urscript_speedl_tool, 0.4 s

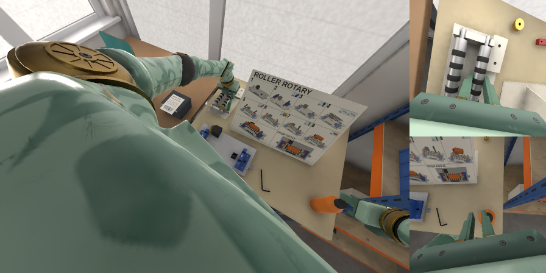R 442 480 42, 15 87 48, 96 -2 -27, 15. L 150 634 604, 29 95 13, 83 -18 -52, 23. Base. Head 50 62. Camera 663, 0 88 47, 100 0 0

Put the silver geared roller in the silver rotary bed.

speedl(in_tool([0.000, 0.000, 0.000, 0.00, 0.00, 0.00]), a=5) # right
rq_move(219) # right
speedl(in_tool([0.009, 0.006, -0.034, 0.00, 0.00, 0.00]), a=5) # left
rq_move(254) # left
set_base([0.000, 0.000, 0.000])
set_head([0.00, 0.00])
